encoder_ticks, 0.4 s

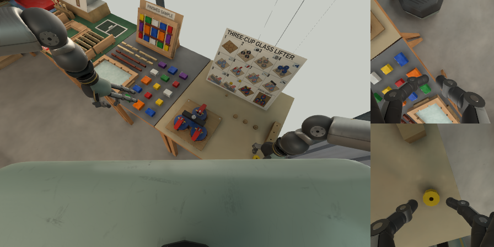R joints 77 84 -122 132 -54 -30 -88, 251 -365 47, 0 -1 -100, -80 -60 0, 47, tips 0 -33 145, 23 103 129, 0 31 146, -23 99 132. L joints 113 59 -120 120 -75 5 76, 446 310 223, 0 0 -100, -30 95 0, 10, tips 0 15 145, 23 -102 129, 0 -13 146, -23 -102 129. Torso joints 882. Base. Camera 115 -1 726, 43 0 -91, -1 -100 0
2923,3001,661,3553,1428,1707,1050,47,0,-33,145,23,103,129,0,31,146,-23,99,132,3333,2718,683,3410,1189,2107,2912,10,0,15,145,23,-102,129,0,-13,146,-23,-102,129,882,0,0,2048

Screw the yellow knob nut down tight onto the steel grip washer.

2912,2988,658,3544,1443,1702,1060,46,0,-33,145,23,102,129,0,31,146,-23,103,129,3333,2718,683,3410,1189,2107,2912,10,0,15,144,23,-103,129,0,-13,146,-23,-102,129,882,0,0,2048
